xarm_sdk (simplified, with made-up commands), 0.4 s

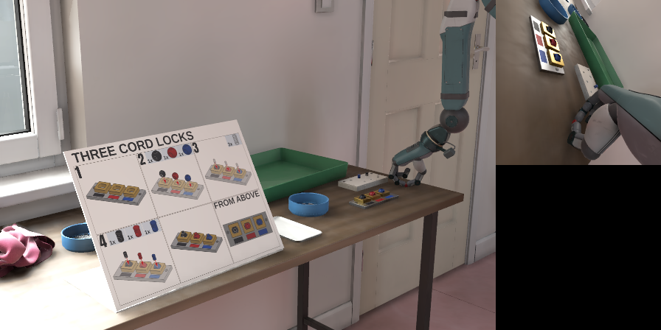R 450 -113 -1, 1 -19 -98, 100 -5 2, 0, tips 17 36 107, 19 53 108, 7 44 71. Base. Camera 551 1752 563, 18 -95 -27, -98 -18 0
arm.set_servo_cartesian([449.9, -112.7, -0.6, 179.0, 10.7, 86.7])
arm.set_gripper_position(0)
arm.move_thumb(17.3, 35.8, 106.8)
arm.move_index(18.9, 53.0, 108.0)
arm.move_middle(6.6, 43.9, 71.3)
base.move(0.0, 0.0, 0.0)

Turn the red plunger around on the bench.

arm.set_servo_cartesian([451.9, -112.7, 0.9, 178.0, 24.1, 102.0])
arm.move_thumb(17.4, 37.5, 106.2)
arm.move_index(19.1, 52.1, 107.5)
arm.move_middle(6.6, 43.8, 71.2)
